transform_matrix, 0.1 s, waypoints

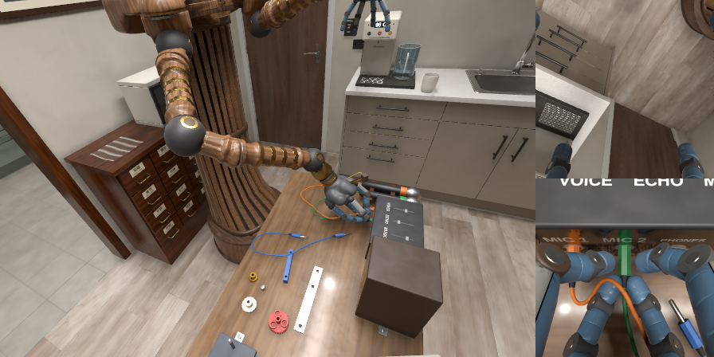R 820 -144 52, 64 17 -75, -34 -82 -47, 20, tips 0 -27 179, 28 0 179, 2 13 181, -13 -4 180. L 469 568 527, 0 0 -100, 0 -100 0, 195, tips 0 110 179, 110 0 179, 0 -110 179, -110 0 179. Base. Camera 984 -787 754, -53 56 -63, 78 62 -10
right matrix: 0.692 -0.339 0.638 0.820 -0.554 -0.816 0.167 -0.144 0.464 -0.469 -0.752 0.052; gripper: 0.020; thumb: 0.000 -0.027 0.179; index: 0.028 0.000 0.179; middle: 0.002 0.013 0.181; ring: -0.013 -0.004 0.180
left matrix: 1.000 0.000 -0.002 0.469 0.000 -1.000 0.000 0.568 -0.002 0.000 -1.000 0.527; gripper: 0.195; thumb: 0.000 0.110 0.179; index: 0.110 0.000 0.179; middle: 0.000 -0.110 0.179; ring: -0.110 0.000 0.179
base: 0.000 0.000 0.000

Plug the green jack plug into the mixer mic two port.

right matrix: 0.693 -0.336 0.638 0.819 -0.549 -0.819 0.166 -0.144 0.466 -0.466 -0.752 0.053; gripper: 0.027; middle: 0.002 0.021 0.182; ring: -0.020 -0.003 0.181
left matrix: 1.000 0.000 -0.001 0.470 0.000 -1.000 0.000 0.568 -0.001 0.000 -1.000 0.527
